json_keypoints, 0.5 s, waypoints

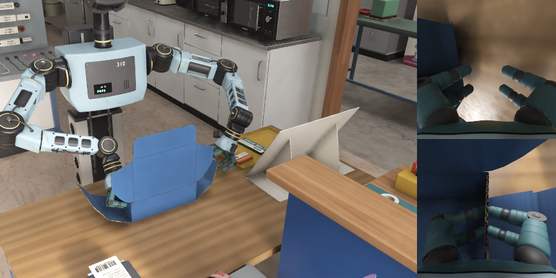R 506 -132 26, 62 1 -78, 1 -100 -1, 0, tips 19 -6 107, 19 7 107, -19 6 107, -19 -6 107. L 467 246 48, -1 -50 -87, 1 87 -50, 43, tips 19 30 114, 19 -30 114, -19 -30 114, -19 30 114. Base. Camera 1599 -583 890, -73 51 -45, 56 83 3
{"right": {"points": [430.7, -133.9, 120.2, 505.5, -122.3, 26.5, 505.8, -142.3, 26.4], "thumb": [18.6, -5.6, 107.2], "index": [18.6, 7.1, 107.2], "middle": [-18.6, 6.2, 107.2], "ring": [-18.6, -6.3, 107.2]}, "left": {"points": [467.8, 306.5, 152.4, 466.8, 273.9, 32.6, 466.4, 219.0, 64.4], "thumb": [18.6, 29.9, 114.0], "index": [18.6, -29.7, 114.3], "middle": [-18.6, -29.7, 114.3], "ring": [-18.6, 29.7, 114.3]}, "base": [0.0, 0.0, 0.000]}

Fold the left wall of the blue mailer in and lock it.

{"right": {"points": [426.6, -134.1, 109.6, 505.4, -123.2, 19.3, 505.7, -143.2, 19.2], "thumb": [18.6, 2.1, 101.2], "index": [18.6, -6.2, 95.9], "middle": [-18.6, -7.3, 95.2], "ring": [-18.6, 6.9, 95.1]}, "left": {"points": [467.8, 249.2, 174.9, 466.9, 216.9, 55.0, 466.4, 161.6, 86.9], "thumb": [18.6, 29.8, 114.5], "index": [18.6, -29.8, 114.6], "middle": [-18.6, -29.9, 114.3], "ring": [-18.6, 29.7, 114.1]}, "base": [0.0, -0.1, 0.000]}
